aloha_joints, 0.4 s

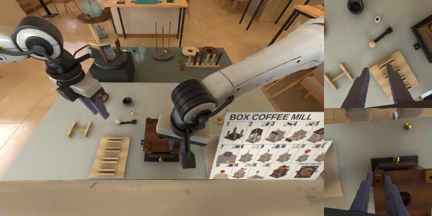R joints 106 20 -109 131 -87 70 121, 270 -53 123, 0 0 -100, 23 97 0, 24. L joints 108 57 -104 122 -81 86 -141, 378 231 179, 0 0 -100, -41 -91 0, 38. Torso joints 400. Base. Head 0 54. Camera 142 0 539, 58 0 -81, 0 -100 0
[1.885, 0.993, -1.822, 2.129, -1.418, 1.495, -2.459, 0.29, 1.850, 0.348, -1.895, 2.284, -1.514, 1.229, 2.115, 0.19, 0.400, 0.000, 0.000, 0.000, -0.002, 0.948]

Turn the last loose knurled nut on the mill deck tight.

[1.886, 0.993, -1.821, 2.129, -1.416, 1.496, -2.459, 0.29, 1.866, 0.345, -1.907, 2.282, -1.504, 1.213, 2.778, 0.30, 0.400, 0.000, 0.000, 0.000, -0.002, 0.948]
